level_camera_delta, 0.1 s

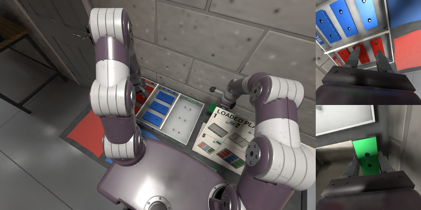R 352 721 385, 1 100 0, 50 0 87, 54. L -111 673 445, 0 100 1, -85 1 -52, 50. Base. Camera 819, 0 86 51, 100 0 0

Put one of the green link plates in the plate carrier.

R457499520500499500490 L500500500 B500500500
